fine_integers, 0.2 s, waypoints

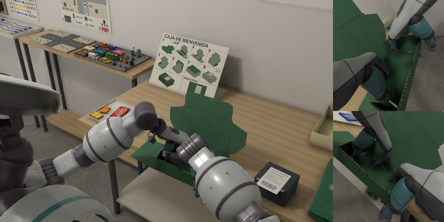R 721 -129 30, 3 -9 -100, 98 20 1, 108, tips 21 -5 153, 30 121 154, 9 125 154. L 764 12 23, 1 -2 -100, -76 65 -2, 48, tips 21 -23 153, 30 -91 154, 6 -91 154. Base. Camera -98 -578 898, 68 51 -52, 60 -80 -1
72063,-12866,2961,19420,23670,-847,10800,2104,-528,15294,2958,12115,15447,892,12508,15407,76422,1194,2270,-13179,28449,-309,4787,2089,-2267,15311,3016,-9079,15417,600,-9110,15368,0,0,0

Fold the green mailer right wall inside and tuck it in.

72327,-13957,2954,19563,23499,-871,10678,2099,-520,15296,2951,12052,15446,521,12284,15415,76410,1219,689,-13200,28501,-95,4655,2178,-2514,15315,3008,-9192,15468,589,-9309,15471,-6,-10,-5
